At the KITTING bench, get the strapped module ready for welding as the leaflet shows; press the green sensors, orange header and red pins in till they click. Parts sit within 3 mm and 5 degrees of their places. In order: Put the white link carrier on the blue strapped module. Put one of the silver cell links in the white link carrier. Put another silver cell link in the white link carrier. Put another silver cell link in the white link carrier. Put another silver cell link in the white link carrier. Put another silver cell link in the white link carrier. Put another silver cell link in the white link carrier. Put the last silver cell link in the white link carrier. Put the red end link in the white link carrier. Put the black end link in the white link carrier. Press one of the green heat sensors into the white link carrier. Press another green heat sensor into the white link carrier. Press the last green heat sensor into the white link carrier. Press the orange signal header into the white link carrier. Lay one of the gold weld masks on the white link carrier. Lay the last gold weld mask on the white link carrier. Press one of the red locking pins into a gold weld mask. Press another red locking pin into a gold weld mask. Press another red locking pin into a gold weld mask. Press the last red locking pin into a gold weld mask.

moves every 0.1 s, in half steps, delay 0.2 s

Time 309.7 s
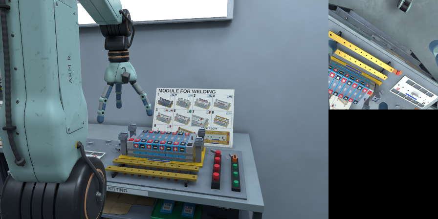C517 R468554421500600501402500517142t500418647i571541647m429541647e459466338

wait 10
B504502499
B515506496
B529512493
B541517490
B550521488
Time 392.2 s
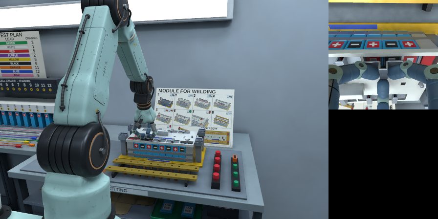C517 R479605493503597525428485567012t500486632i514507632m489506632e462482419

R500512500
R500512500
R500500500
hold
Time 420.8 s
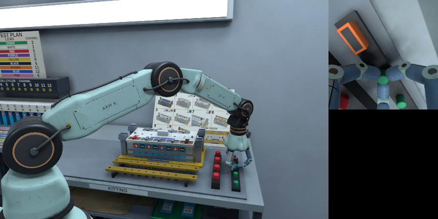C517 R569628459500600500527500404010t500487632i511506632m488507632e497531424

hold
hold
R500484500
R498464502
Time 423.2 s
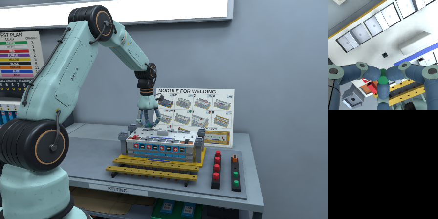C517 R478599504501600500527500404010t500487632i511506632m488507632e446491436

R493518505t500513491i483491485m517489485
R500506502t500510493i487493489m514491489
hold
hold
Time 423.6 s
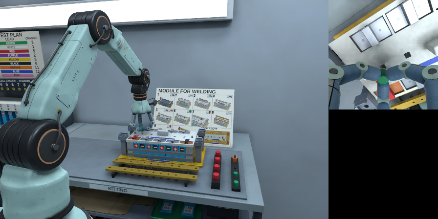C517 R472604507500600500527500404010t500487632i511506632m488507632e444493439

R500502500
R500506500
R500508500
R500510500
R500510500
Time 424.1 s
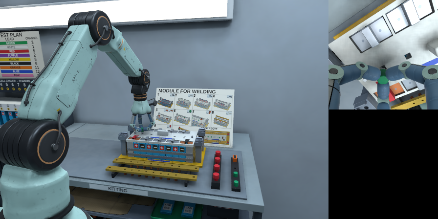C517 R472605507500600501527501404010t500487632i511506632m488507632e444493440

R500510500
R500510500
R500510500
R500508500
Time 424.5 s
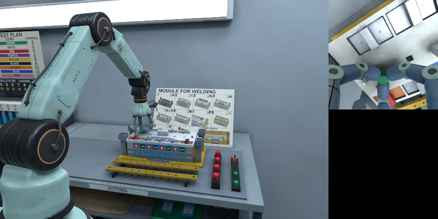C517 R472607507500600500527500404010t500487632i511506632m488507632e444494441

R500510500i486492488m515490488
R500514500t500512492i484491486m516489486
R500518500t500513491i482490485m518488484
R500522500t500514490i481490484m519488483
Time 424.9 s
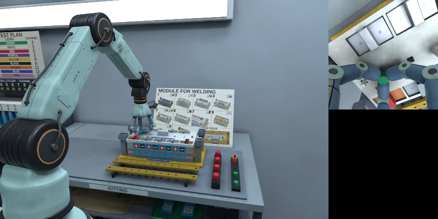C517 R472608507500600501527501404010t500487632i511506631m488507632e444495441

R502502502500500500500i482489484
R500500500i482489485m520489484
hold
hold
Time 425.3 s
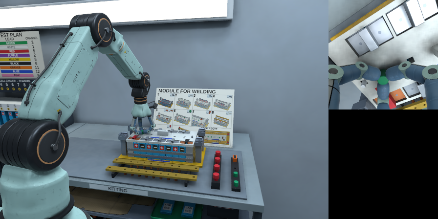C517 R472608507500600501527501404010t500487631i511506631m488507632e444495441

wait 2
R500502500498500500500
R500498500
R500496500
Rt500513491i483491486m518490485
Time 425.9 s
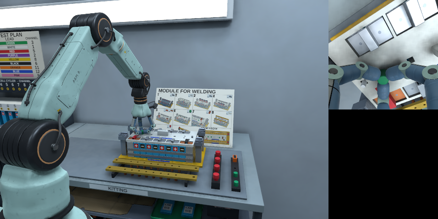C517 R472608507500600501527501404010t500487632i511506631m488507632e444495441

R500496500t500510493i487493489m514492489
hold
hold
Rt500508495i490494492m511493492
